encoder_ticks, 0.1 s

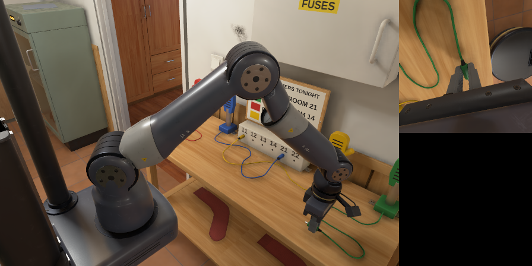R joints 38 59 73 0 48 -133, 474 -327 44, 0 0 -100, -100 -8 0, 13. Torso joints 548. Base. Camera -135 -523 699, 56 64 -52, 75 -66 -1
2484,2722,2877,2048,2595,536,13,548,0,0,2048

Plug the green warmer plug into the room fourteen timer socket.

2432,2679,2908,2049,2607,695,0,548,0,0,2048
